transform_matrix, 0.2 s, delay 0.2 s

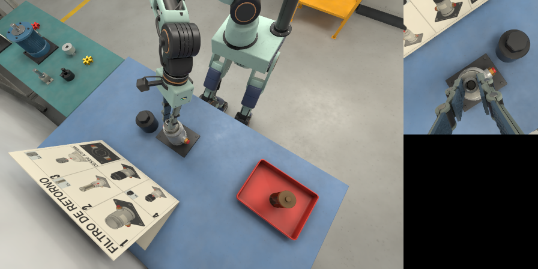R 526 -14 163, 34 -14 -93, -40 -92 0, 24. Camera 673 250 721, -26 -24 -93, -52 85 -8
matrix: 0.852 -0.403 0.335 0.526 -0.377 -0.915 -0.144 -0.014 0.365 -0.004 -0.931 0.163; gripper: 0.024

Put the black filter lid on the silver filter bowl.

matrix: 0.852 -0.403 0.334 0.526 -0.377 -0.915 -0.143 -0.015 0.364 -0.004 -0.931 0.162; gripper: 0.044
